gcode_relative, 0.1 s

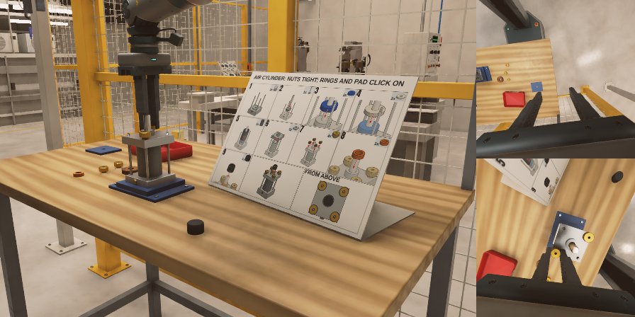R 517 -196 986, 0 0 -100, -99 -14 0, 23. L 561 383 1296, -1 -1 -100, -1 100 -1, 70. Base. Camera -100 -953 1140, 76 60 -24, 62 -79 -1

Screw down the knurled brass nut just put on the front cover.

T1 G91 G1 X0.0 Y0.0 Z0.0 A0.0 B0.0 C0.0 S0.0
